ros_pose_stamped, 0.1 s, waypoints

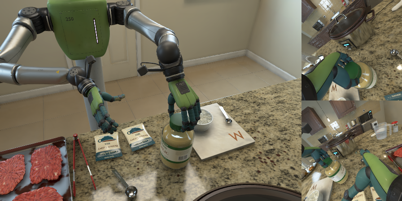R 675 89 186, 30 84 -45, 94 -34 1, 96, tips 15 -36 106, 21 129 107, 4 131 108, -13 131 104, -30 123 86. L 784 251 195, -1 -2 -100, -97 -25 1, 56, tips 17 -14 124, 22 -83 125, 4 -85 126, -12 -80 121, -27 -81 109. Camera 1279 10 693, -76 23 -61, 29 96 0
right_pose: {position: {x: 0.6750, y: 0.0890, z: 0.1860}, orientation: {x: -0.694, y: -0.493, z: -0.431, w: 0.298}}
right_gripper: {position: 0.0960}
right_thumb: {thumb_x: 0.0147, thumb_y: -0.0363, thumb_z: 0.1061}
right_index: {index_x: 0.0211, index_y: 0.1294, index_z: 0.1069}
right_middle: {middle_x: 0.0039, middle_y: 0.1305, middle_z: 0.1081}
right_ring: {ring_x: -0.0128, ring_y: 0.1310, ring_z: 0.1041}
right_little: {little_x: -0.0304, little_y: 0.1230, little_z: 0.0860}
left_pose: {position: {x: 0.7844, y: 0.2506, z: 0.1946}, orientation: {x: 0.790, y: -0.613, z: 0.004, w: 0.012}}
left_gripper: {position: 0.0555}
left_thumb: {thumb_x: 0.0167, thumb_y: -0.0137, thumb_z: 0.1244}
left_index: {index_x: 0.0221, index_y: -0.0830, index_z: 0.1254}
left_middle: {middle_x: 0.0042, middle_y: -0.0853, middle_z: 0.1255}
left_ring: {ring_x: -0.0120, ring_y: -0.0795, ring_z: 0.1213}
left_little: {little_x: -0.0275, little_y: -0.0806, little_z: 0.1093}

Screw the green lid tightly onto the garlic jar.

right_pose: {position: {x: 0.6748, y: 0.0895, z: 0.1864}, orientation: {x: -0.694, y: -0.494, z: -0.431, w: 0.299}}
right_thumb: {thumb_x: 0.0146, thumb_y: -0.0362, thumb_z: 0.1062}
right_index: {index_x: 0.0213, index_y: 0.1299, index_z: 0.1062}
right_middle: {middle_x: 0.0041, middle_y: 0.1307, middle_z: 0.1077}
right_ring: {ring_x: -0.0127, ring_y: 0.1311, ring_z: 0.1040}
right_little: {little_x: -0.0310, little_y: 0.1247, little_z: 0.0836}
left_pose: {position: {x: 0.8035, y: 0.2449, z: 0.1946}, orientation: {x: 0.824, y: -0.567, z: 0.006, w: 0.007}}
left_gripper: {position: 0.0402}
left_thumb: {thumb_x: 0.0190, thumb_y: -0.0499, thumb_z: 0.1147}
left_index: {index_x: 0.0210, index_y: -0.0645, index_z: 0.1234}
left_middle: {middle_x: 0.0051, middle_y: -0.0723, middle_z: 0.1231}
left_ring: {ring_x: -0.0109, ring_y: -0.0768, ring_z: 0.1208}
left_little: {little_x: -0.0274, little_y: -0.0809, little_z: 0.1093}
